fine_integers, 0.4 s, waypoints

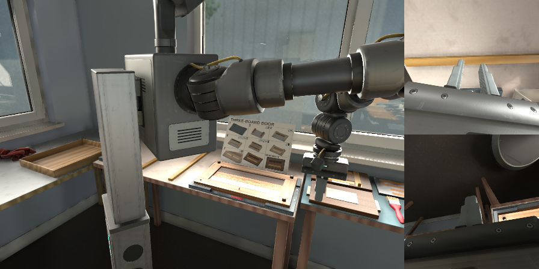R 381 -345 211, 0 0 -100, -59 81 0, 0. L 295 438 94, 0 0 -100, 94 35 0, 30. Base. Camera -206 -734 593, 44 85 -30, 89 -46 0
38084,-34457,21146,-9785,29850,60,0,29501,43813,9434,17867,25788,-14,2959,0,0,0

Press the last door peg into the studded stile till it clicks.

38061,-34421,21157,-9785,29848,43,10,17088,52850,9406,17887,25810,-15,2959,2,0,-2
